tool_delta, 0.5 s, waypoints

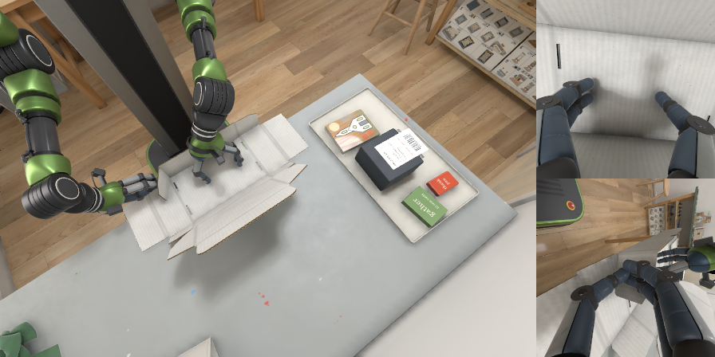R -355 675 267, 65 57 50, 51 -82 26, 0, tips 0 -4 144, 12 5 146, -12 4 146. L -174 697 316, 16 97 -19, -83 3 -56, 85, tips 0 50 145, 12 -51 147, -12 -53 146. Base. Camera 1497, -6 92 38, 100 6 0

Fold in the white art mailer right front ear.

R486536575515493492500t500501500i500500500m500500500 L497499509501500500502t500504500i500500500m500504501 B500500500
